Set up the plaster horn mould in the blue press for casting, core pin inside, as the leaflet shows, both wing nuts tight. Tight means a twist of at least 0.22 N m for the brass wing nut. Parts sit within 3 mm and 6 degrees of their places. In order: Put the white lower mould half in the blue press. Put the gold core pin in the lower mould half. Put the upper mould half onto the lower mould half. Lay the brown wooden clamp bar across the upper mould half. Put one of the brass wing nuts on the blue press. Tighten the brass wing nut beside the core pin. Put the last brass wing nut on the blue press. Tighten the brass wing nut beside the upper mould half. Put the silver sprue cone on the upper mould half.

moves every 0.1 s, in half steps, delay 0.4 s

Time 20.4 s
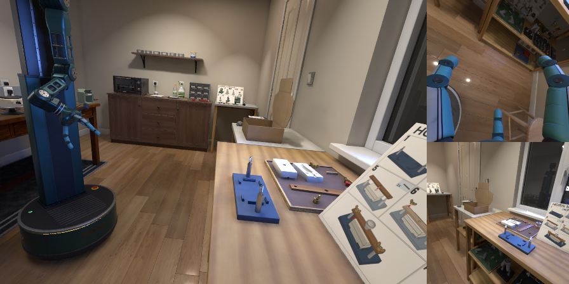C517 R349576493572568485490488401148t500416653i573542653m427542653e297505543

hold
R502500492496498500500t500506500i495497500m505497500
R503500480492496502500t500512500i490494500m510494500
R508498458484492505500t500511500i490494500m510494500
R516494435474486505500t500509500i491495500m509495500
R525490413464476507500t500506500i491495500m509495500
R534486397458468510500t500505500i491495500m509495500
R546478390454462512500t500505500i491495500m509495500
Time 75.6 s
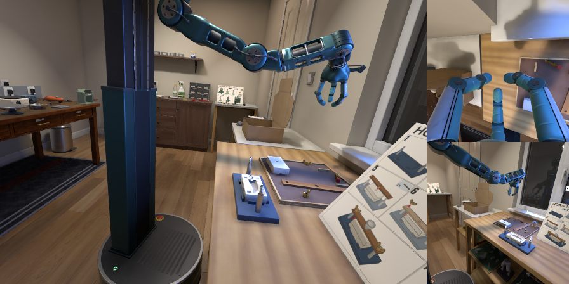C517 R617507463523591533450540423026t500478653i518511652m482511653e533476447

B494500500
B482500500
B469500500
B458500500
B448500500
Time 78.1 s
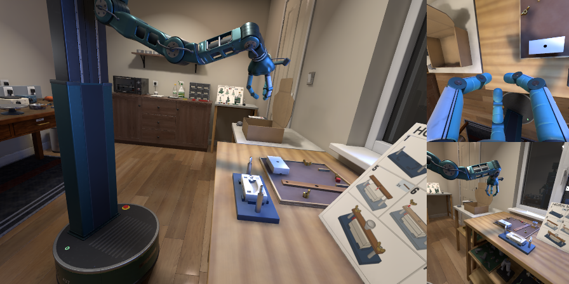C517 R548507462526591531441541430026t500478653i518511652m482511653e464475458

B500500418
B500500416
B500500418
B500500419
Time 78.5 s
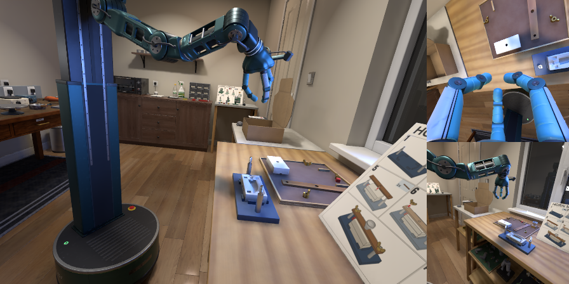C517 R539507427532591525428541444026t500478653i518511652m482511653e456475441

B500500422
B500500427
B500500434
B500500442
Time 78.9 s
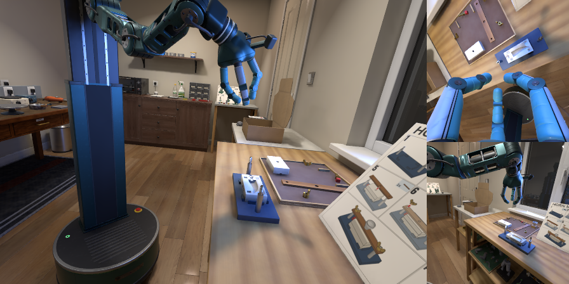C517 R521507393536591518418541460026t500478653i518511652m482511653e440475423

R502500502 B500500450
B500500460
B500500471
R502500502 B500500482
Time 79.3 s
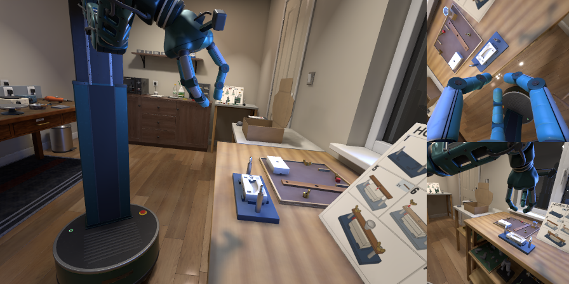C517 R493507362540591509411541480026t500478653i518511652m482511653e424475410

R504500504 B501500494
B505500506
B512500518
B522501530
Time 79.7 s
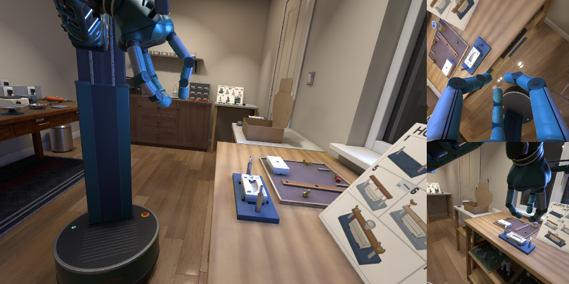C517 R478507349541591505409541490026t500478653i518511652m482511653e413475404

R504504496 B531501541
B539502550
R506504496 B545503558
R506502500 B551503566
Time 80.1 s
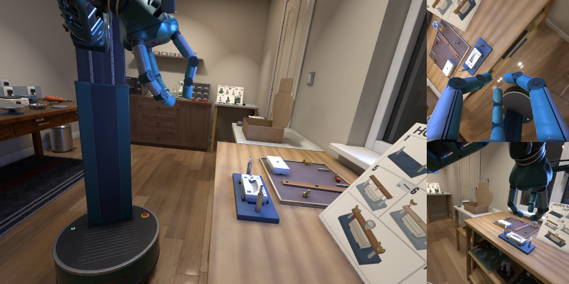C517 R483506350541591506410541488026t500478653i518511652m482511653e415475403

R504500502500498500500 B556504572
B560504577
R504502500 B562505581
B563505581
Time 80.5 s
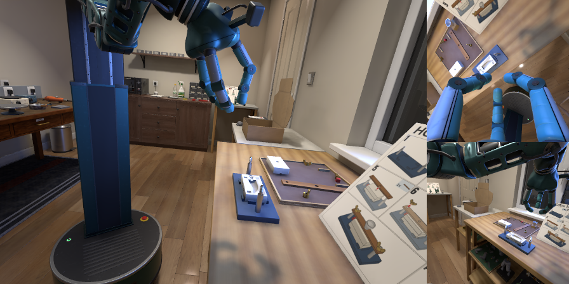C517 R512507354539591512413541474026t500478653i518511652m482511653e434475396

B563505582
R500498504 B562505579
B559505576
B554504569
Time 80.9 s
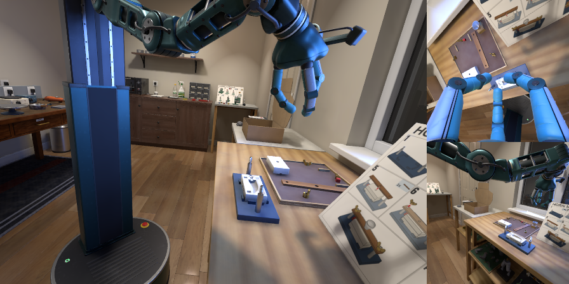C517 R553507367535591521421541454026t500478653i518511652m482511653e467475391

B549503562
R496498500 B543503555
B536502547
B528502535
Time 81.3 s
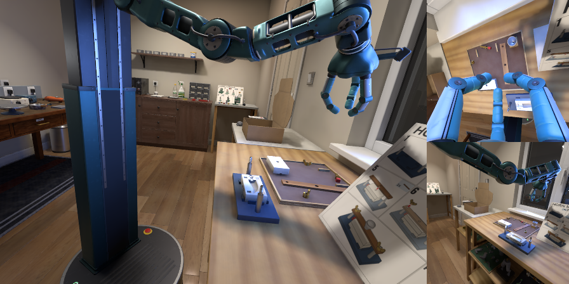C517 R591507391529591529434541437026t500478653i518511652m482511653e501475394

R496496498 B520501523
B511501513
R494496496
hold
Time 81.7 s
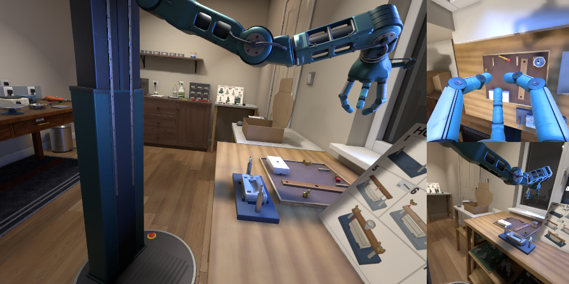C517 R610507409525591532443541428026t500478653i518511652m482511653e525475400

hold
R500500500500502500500
hold
hold
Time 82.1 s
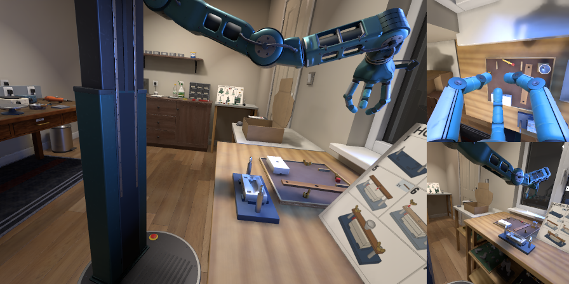C517 R616507413523591533446541426026t500478653i518511652m482511653e532475402

R500500500
hold
hold
hold
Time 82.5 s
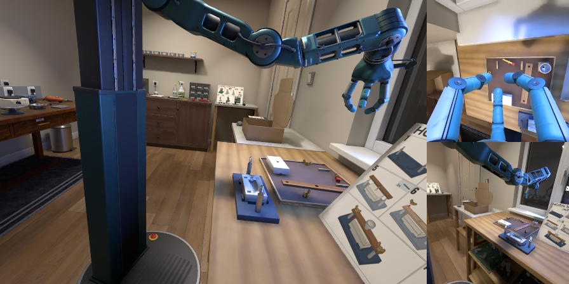C517 R616507414524591533446541427026t500478653i518511652m482511653e531475402

R500500504 B500500500
R498500506
R496500508500498500500
R496500508
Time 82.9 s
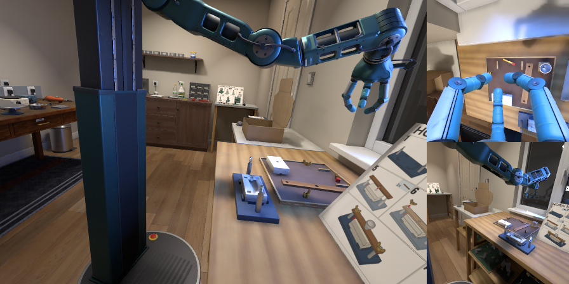C517 R616507414524591533446541427026t500478653i518511652m482511653e531475403

R498498510
R498500508500498500500
hold
R498500502
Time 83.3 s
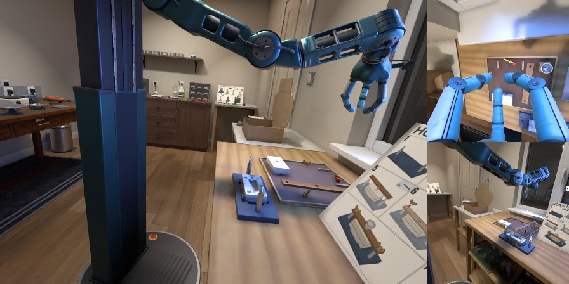C517 R616507416524591533446541426026t500478653i518511652m482511653e531476403

hold
hold
hold
R502506500
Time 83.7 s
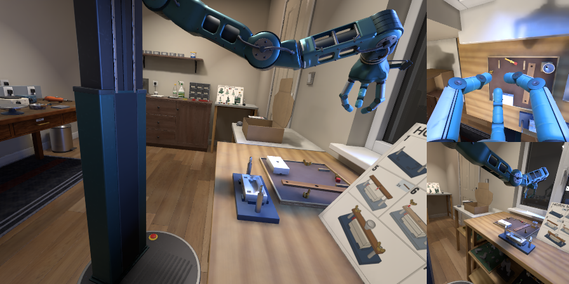C517 R615507417523591534447541426026t500478653i518511652m482511653e531477404

R502516500e500516500
R500526500e500530500
R498536500e500542500
R500544500e500544500
R500554500e498550502
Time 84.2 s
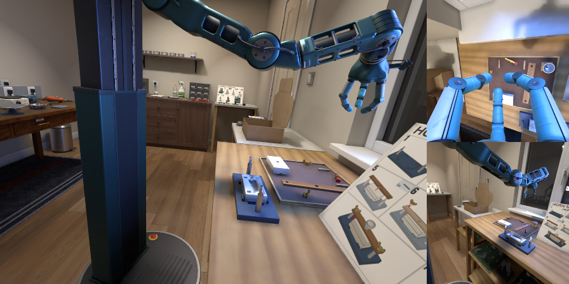C517 R615507417523591534447541426026t500478653i518511652m482511653e531477404

R500558500e498550502
R500552500e498548502
R500546500e500546500
R500546500e500548500
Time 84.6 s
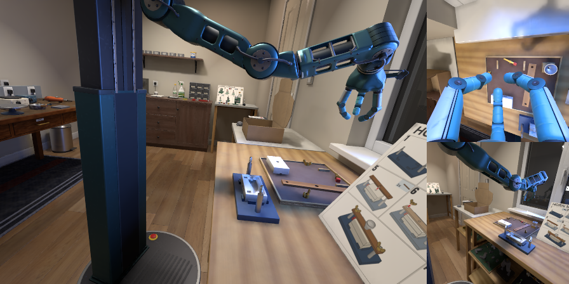C517 R615515417523591534447541426026t500478653i518511652m482511653e531484404

R500548500e500548500
R500548500e500548500
R500544500e500546500
R500544500e500546500
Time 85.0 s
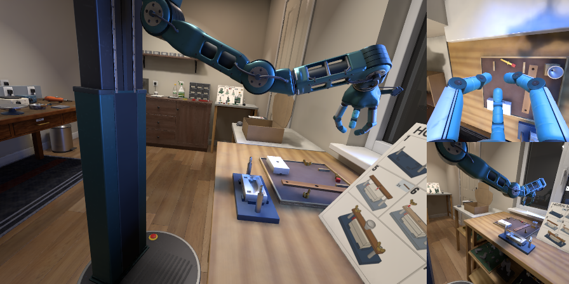C517 R615526417523591534447541426026t500478653i518511652m482511653e531494404

R500546500e500546500
R500546500e500548500
R500546500e500548500
R500548500e500548500
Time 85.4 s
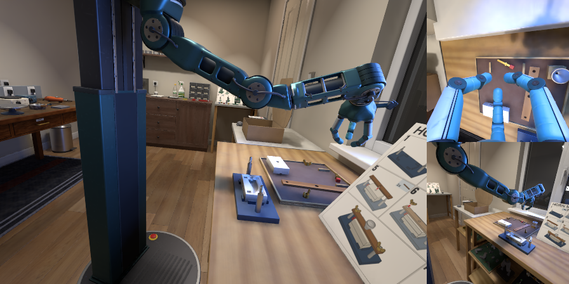C517 R615536417523591534447541426026t500478653i518511652m482511653e531504404

R500548500e500548500
R500548500e500548500
R500544500e500548500
R500538500e500544500
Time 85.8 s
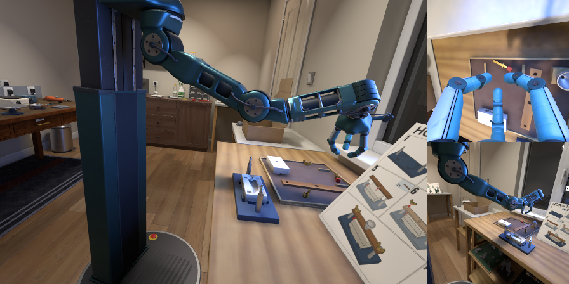C517 R615545417523591534447541426026t500478653i518511652m482511653e531514404

R500528500e502536500
R500516500e500522500
hold
hold
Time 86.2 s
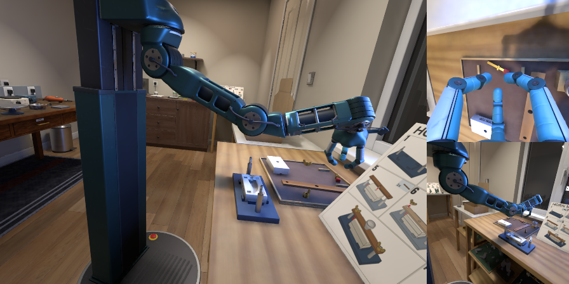C517 R615556417523591534447541426026t500478653i518511652m482511653e531524404

hold
hold
R506516502
R510530504498500500500
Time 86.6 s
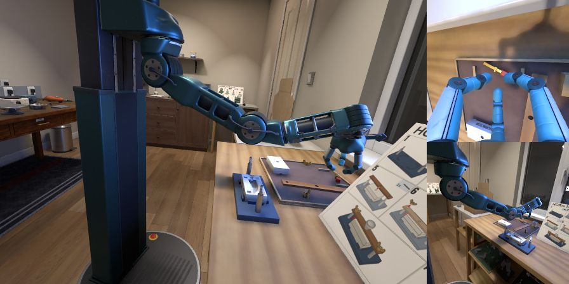C517 R615559417523591534447541426026t500478653i518511652m482511653e531529404

R512542508
R512546506
R508536504500498500500
R502520500
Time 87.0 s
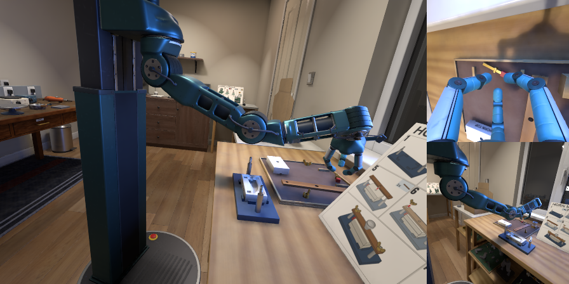C517 R616560417523591534447541426026t500478653i518511652m482511653e531529404

R500508500
hold
hold
Rt500491500i492496498m505497501
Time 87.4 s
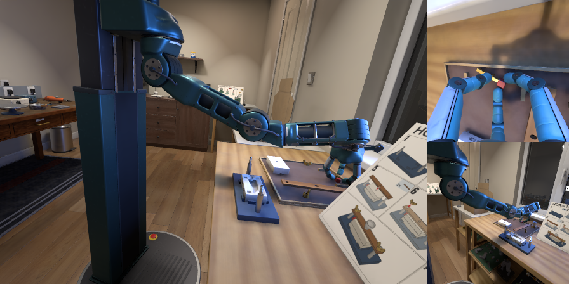C517 R618569418523592533448540425026t500478653i518511652m482511653e532527405

Ri490494495m510494495
Rt500491500i490494495m510494495
Rt500490500i490494494
Rt500489500
Rt500489500
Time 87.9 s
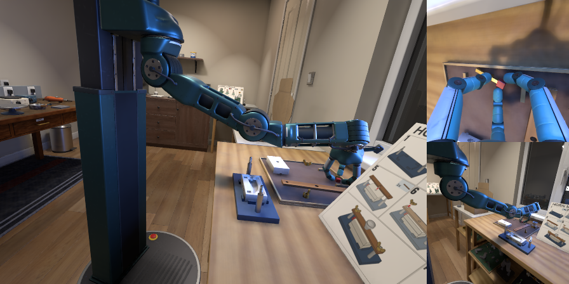C517 R618570418523592533448540425026t500478653i518510652m482510653e532527405

Rt500492499m507496496
Rt500495500
Ri493496496m508495496
hold
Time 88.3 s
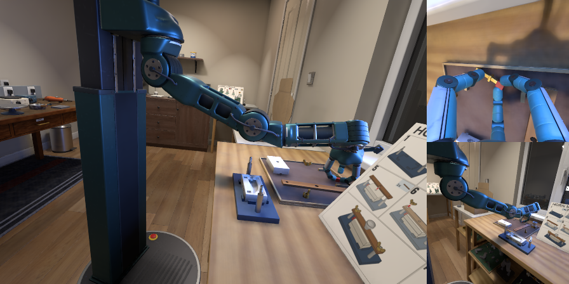C517 R618570418523592533448540425027t500464653i512507649m486508651e532527405

hold
R500498500
R500492500e498494500
R500482500e498484500
R500472500e498474500
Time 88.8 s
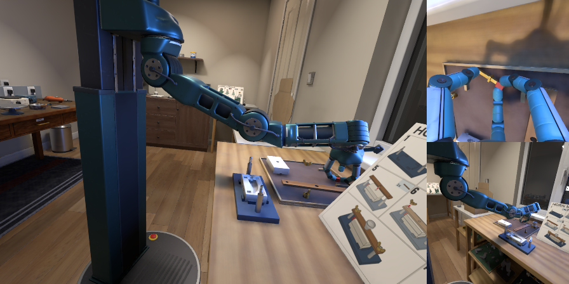C517 R618570418523592533448540425034t500454653i511506649m486508651e532527405

R500464500e498468500
R500456500e500464500
R500454500e500462500
R500458500e498462500
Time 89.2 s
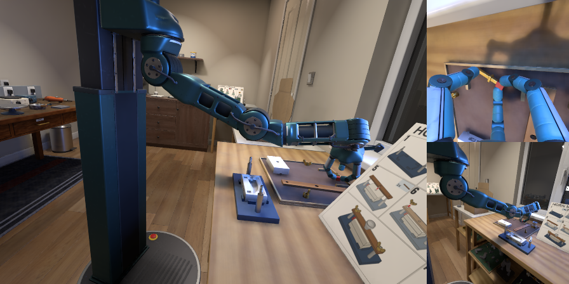C517 R618568418523592533448540425034t500454653i511506649m486508651e532526405

R500462500e498462500
R500462500e498462500
R500464500e498462500
R500460500e498462500
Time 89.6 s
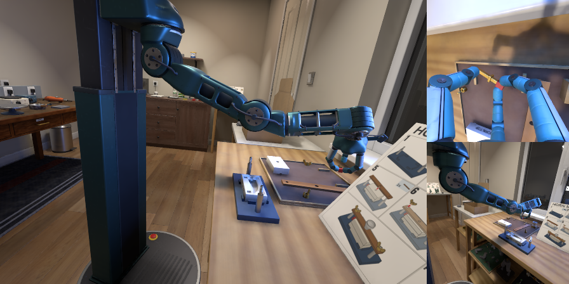C517 R618559418523592533448540425034t500454653i511506649m486508651e532519405

R500464500e498464500
R500464500e498464500
R500464500e498464500
R500464500e498464500
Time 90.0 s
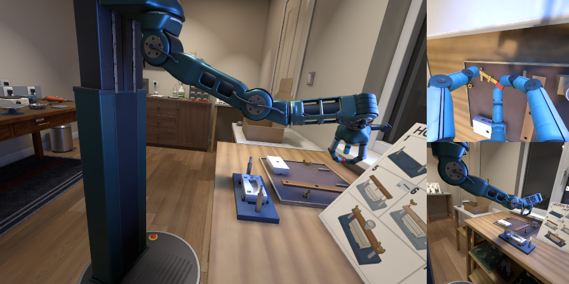C517 R618551418523592533448540425034t500454653i511506649m486508651e532511405

R500464500e498464500
R500462500e498464500
R500464500e498464500
R500462500e498464500
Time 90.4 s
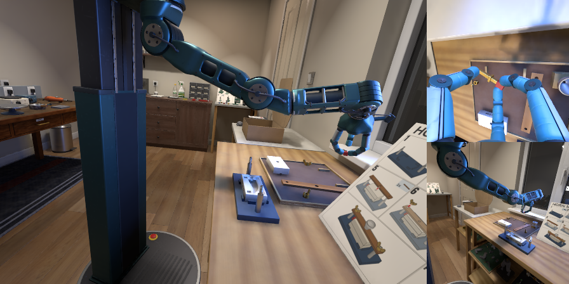C517 R618545418523592533448540425034t500454653i511506649m486508651e532503405

R500466500e498464500
R500464500e498464500
R500466500e498464500
R500464500e498464500
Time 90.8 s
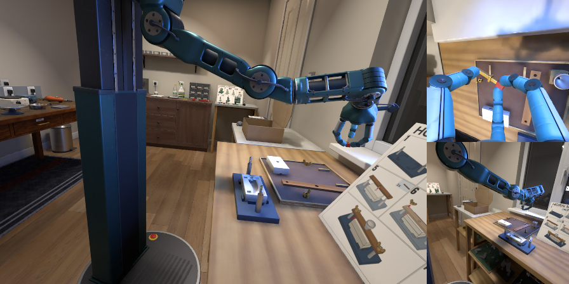C517 R618536418523592533448540425034t500454653i511506649m486508651e532495405

R498462500e498464500
R500458500e498462500
R500464500e500462500
R500464500e500464500
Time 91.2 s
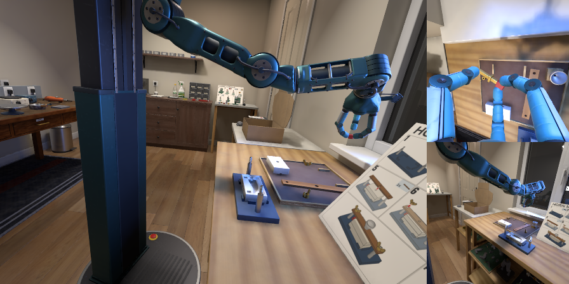C517 R618529418523592533448540425034t500454653i511506649m486508651e532488405

R500464500e498466500
R500464500e498466500
R500466500e498464500
R500464500e498464500
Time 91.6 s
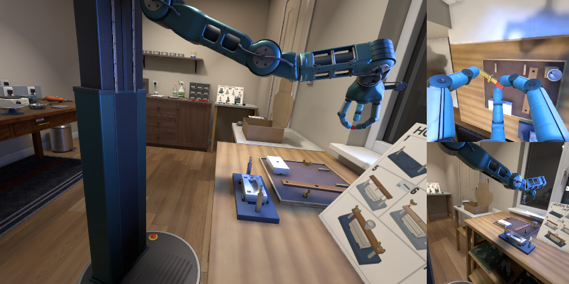C517 R618521418523592533448540425034t500454653i511506649m486508651e532480405

R500464500e498464500
R500464500e498464500
R500464500e498464500
R500466500e498464500
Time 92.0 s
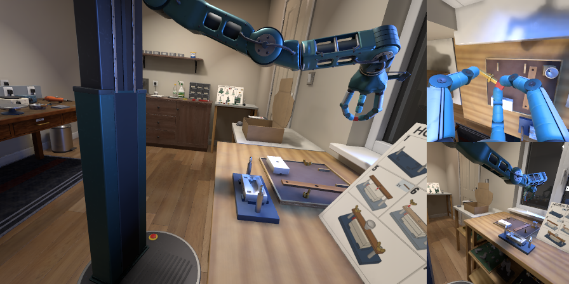C517 R618514418523592533448540425034t500454653i511506649m486508651e532473405

R500472500e498464500
R500482500e498472500
Re498484500
hold
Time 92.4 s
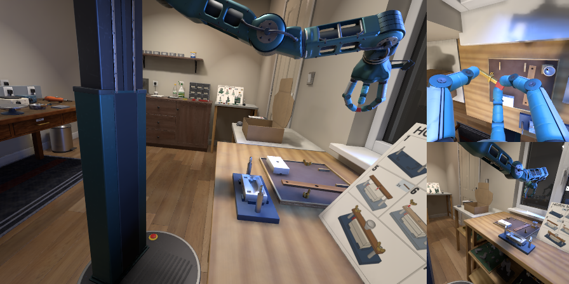C517 R618506418523592533448540425034t500454653i511506649m486508651e532465405

hold
hold
hold
R500500496494498496500
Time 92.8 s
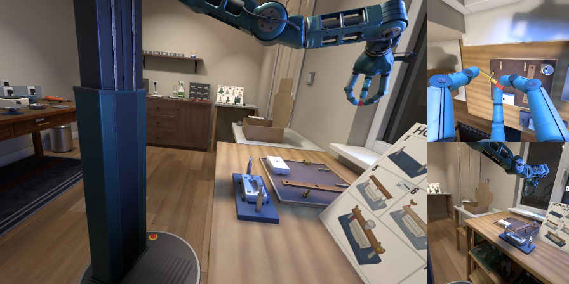C517 R618502418523592533448540425034t500454653i511506649m486508651e532459405

R502504494488494494500
R506512490480488489500
R509516486471484485500
R509524482463478481500
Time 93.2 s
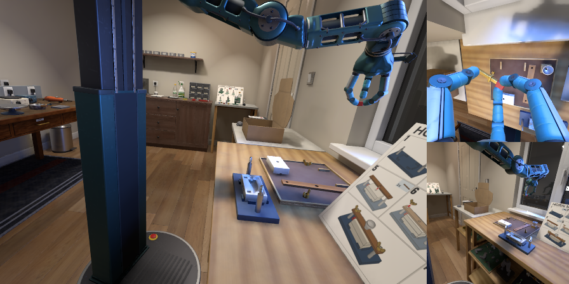C517 R618502418523592533448540425034t500454653i511506649m486508651e532459405

R509526480457474480500
R507526480455472480500
R507524480455472480500
R507522482455470482500
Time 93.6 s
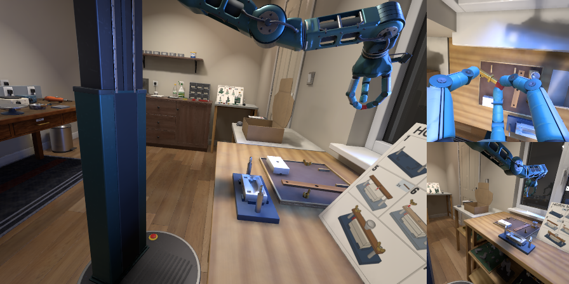C517 R619504416528593522456533416034t500454653i511506649m486508651e532461406

R505522484455468484500
R505518486457466486500
R504518488457466486500
R502516492458466488500
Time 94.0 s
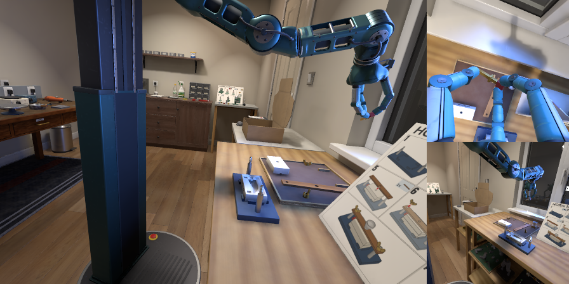C517 R622510410541591497480506402034t500454653i511506649m486508651e531465409

R498516494458464490500
R498514496458462492500
R496514498458462492500
R494516502458462494500
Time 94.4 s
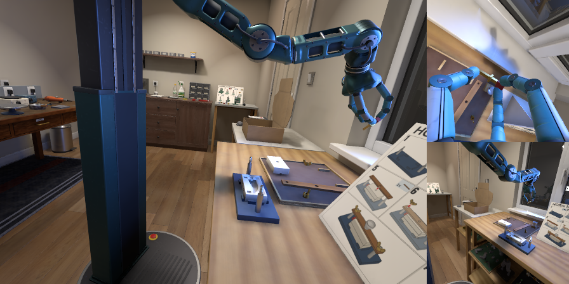C517 R623514407554582481504476403034t500454653i511506649m486508651e529470413

R492516504460462495500
R488516506460460497500
R486518509460460499500
R484518509460460501500
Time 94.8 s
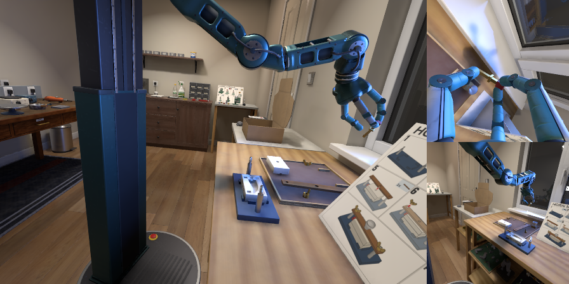C517 R623517406565571474526447419034t500454653i511506649m486508651e526476416

R480520511460460503500
R474522513462460505500
R472524513462460507500
R468524511462460511500
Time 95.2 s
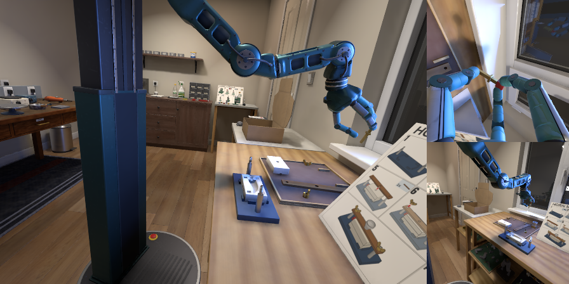C517 R621521407574562475544427448034t500454653i511506649m486508651e521482420

R464526511462458513500
R460528511463460515500
R456530510463460515500
R452532510465460519500
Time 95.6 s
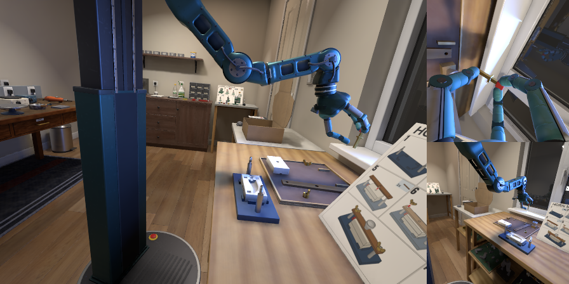C517 R615525410578560481558420485034t500454653i511506649m486508651e516488423

R446534508465460521500
R442532504465462523500
R438532502467464525500
R434532498467464527500
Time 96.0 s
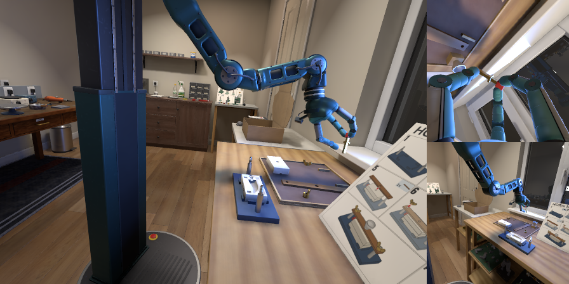C517 R607531412576564488565428524034t500454653i511506649m486508651e510493426

R430532497467464529500
R426530495467466533500
R420526491467468535500
R415524487469470535500
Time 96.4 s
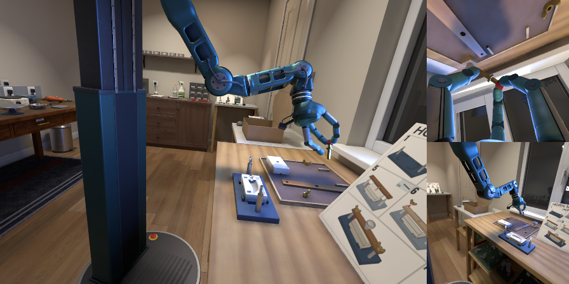C517 R594538413567574491564449558034t500454653i511506649m486508651e503498428

R411522483469470537500
R407518479471472541500
R401514478472474543500
R399510478472478543500
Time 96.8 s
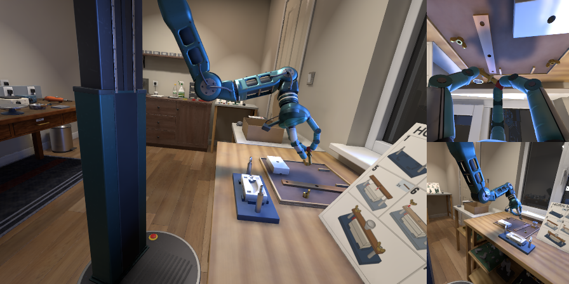C517 R578545411551585487555480581034t500454653i511506649m486508651e494503430

R397506476472480543500
R405500477475482541500
R415498479479486537500
R437498484485490527500
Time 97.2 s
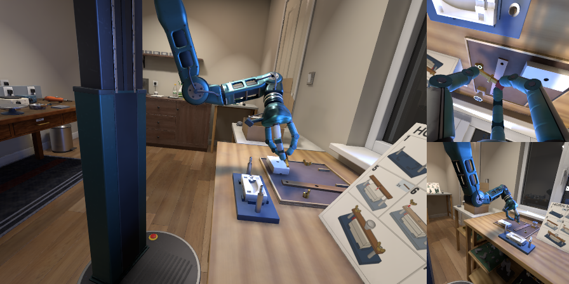C517 R557548407528593476538512592034t500454653i511506649m486508651e484507430

R460500489491494516500
R482500495496498508500
R494500498
hold
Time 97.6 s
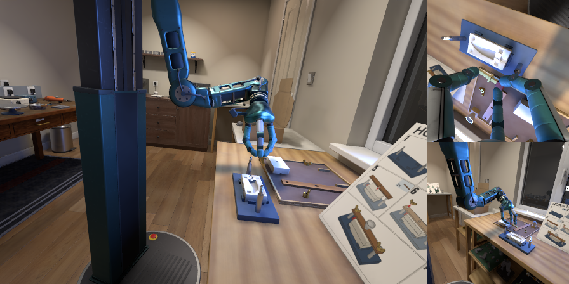C517 R537548402506592462521536591034t500454653i511506649m486508651e474510430

hold
R500512500496502496500
R500528500492504492500
R500546500489506486500
R500556500491504482500
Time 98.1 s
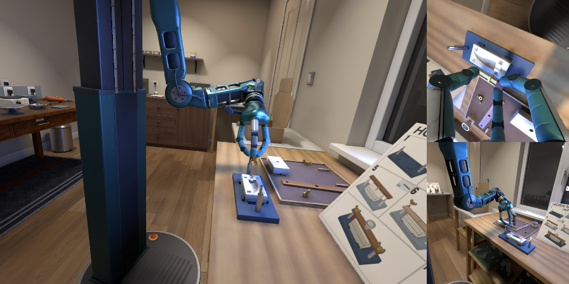C517 R534548401502592460517539590034t500454653i511506649m486508651e471511430

R500550500495502484500
R498534500500502488500
R500516500
hold
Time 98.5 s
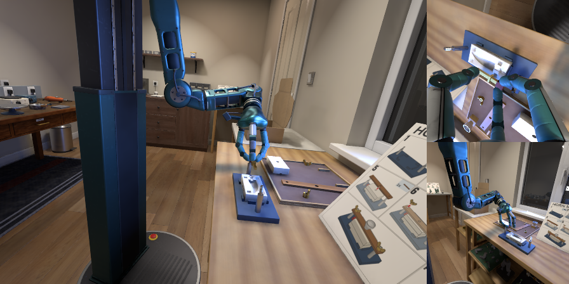C517 R534552401504590456520542589034t500454653i511506649m486508651e469511430

R500500500
hold
hold
R500502500500496498500
